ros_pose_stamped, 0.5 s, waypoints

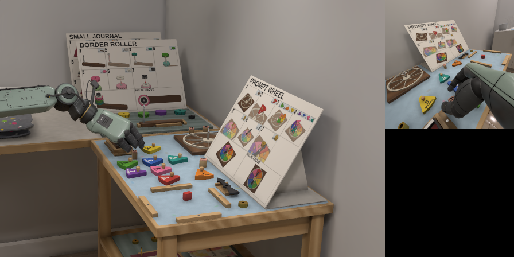R 583 85 52, 57 39 -72, 56 -83 0, 18, tips 19 30 148, 20 82 150, 8 52 90, -13 49 79. Base. Camera 226 -1812 690, 27 92 -29, 96 -27 4
pose: {position: {x: 0.5827, y: 0.0848, z: 0.0522}, orientation: {x: -0.888, y: -0.269, z: -0.357, w: 0.110}}
gripper: {position: 0.0183}
thumb: {thumb_x: 0.0189, thumb_y: 0.0301, thumb_z: 0.1485}
index: {index_x: 0.0201, index_y: 0.0825, index_z: 0.1502}
middle: {middle_x: 0.0078, middle_y: 0.0525, middle_z: 0.0898}
ring: {ring_x: -0.0134, ring_y: 0.0485, ring_z: 0.0793}
base: {forward: 0.0000, left: 0.0000, turn_left: 0.000}

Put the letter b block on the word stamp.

pose: {position: {x: 0.5550, y: 0.0864, z: 0.0504}, orientation: {x: -0.905, y: 0.006, z: -0.425, w: -0.003}}
gripper: {position: 0.0186}
thumb: {thumb_x: 0.0190, thumb_y: 0.0299, thumb_z: 0.1485}
index: {index_x: 0.0193, index_y: 0.0828, index_z: 0.1501}
middle: {middle_x: 0.0077, middle_y: 0.0524, middle_z: 0.0898}
ring: {ring_x: -0.0134, ring_y: 0.0486, ring_z: 0.0790}
base: {forward: -0.0002, left: 0.0000, turn_left: 0.000}
